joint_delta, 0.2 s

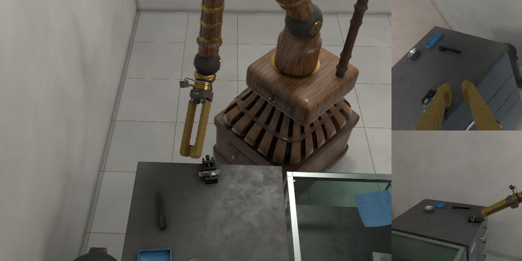R joints 5 29 145 -42 -50 -144, 718 102 42, 67 45 -59, 22 -88 -42, 24. Camera 1306 829 1281, -41 -49 -77, -75 67 -2

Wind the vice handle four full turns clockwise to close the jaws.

R563561504392351468500
